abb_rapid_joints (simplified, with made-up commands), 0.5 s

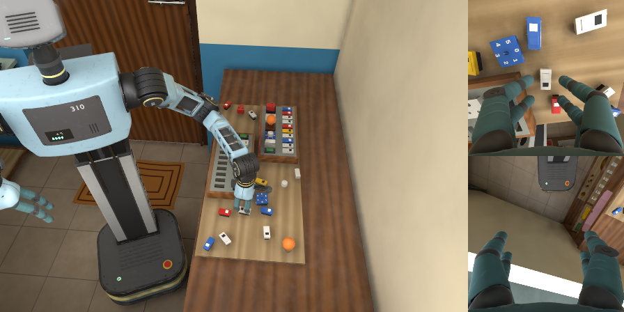R joints 127 44 -101 115 -60 92 159, 380 -130 427, 0 0 -100, 0 100 0, 112, tips 19 -66 131, 19 66 131, -19 66 131, -19 -66 131. L joints -29 36 27 111 -137 94 -40, 290 469 79, 0 0 -100, 84 -54 0, 36, tips 18 27 131, 19 -26 131, -19 -27 131, -19 26 131. Torso joints 806. Base. Camera 926 226 1132, -62 20 -76, 30 95 0
T_ROB_R: MoveAbsJ [126.5,43.6,-101.2,114.7,-60.3,92.5,159.2], v10, fine, tool0;
T_ROB_R: g_MoveTo 111.7;
T_ROB_R: Set_thumb [18.6,-65.9,131.1];
T_ROB_R: Set_index [18.6,65.7,131.2];
T_ROB_R: Set_middle [-18.6,65.7,131.2];
T_ROB_R: Set_ring [-18.6,-65.7,131.2];
T_ROB_L: MoveAbsJ [-28.6,36.0,27.3,111.0,-137.1,94.4,-40.2], v10, fine, tool0;
T_ROB_L: g_MoveTo 36.5;
T_ROB_L: Set_thumb [18.2,26.5,130.7];
T_ROB_L: Set_index [18.6,-26.1,131.3];
T_ROB_L: Set_middle [-18.6,-26.5,131.0];
T_ROB_L: Set_ring [-18.6,26.3,131.1];
Set_torso [806.5];
Set_base [0.0,0.0,0.0];

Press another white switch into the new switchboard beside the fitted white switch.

T_ROB_L: MoveAbsJ [-27.3,35.3,22.6,105.0,-139.4,88.1,-41.3], v80, fine, tool0;
T_ROB_L: g_MoveTo 29.2;
T_ROB_L: Set_thumb [18.2,21.5,130.7];
T_ROB_L: Set_index [18.6,-19.2,131.3];
T_ROB_L: Set_middle [-18.6,-20.5,131.0];
T_ROB_L: Set_ring [-18.6,20.3,131.1];
